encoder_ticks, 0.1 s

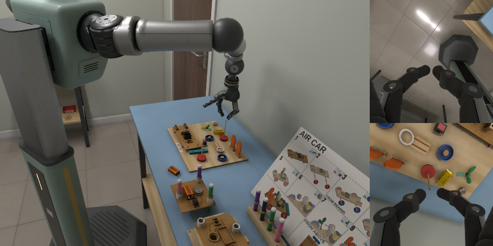R joints 105 67 -124 96 -67 7 32, 490 -444 146, 1 6 -100, 8 99 7, 16, tips 0 -18 145, 23 103 129, 0 16 146, -23 103 129. L joints 2 133 3 126 -66 36 -136, 375 412 397, 0 0 -100, 0 -100 0, 3, tips 0 11 145, 23 -101 131, 0 -9 146, -23 -101 131. Torso joints 836. Base. Camera -479 -930 743, 69 51 -52, 60 -80 2
3239,2808,638,3136,1287,2124,2416,16,0,-18,145,23,103,129,0,16,146,-23,103,129,2075,3556,2082,3481,1301,2463,504,3,0,11,145,23,-101,131,0,-9,146,-23,-101,131,836,0,0,2048

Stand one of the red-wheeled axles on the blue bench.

3219,2798,636,3115,1306,2126,2402,16,0,-17,144,23,103,129,0,16,146,-23,103,129,2074,3557,2083,3480,1302,2463,504,3,0,11,145,23,-103,129,0,-10,147,-23,-103,129,836,0,0,2048
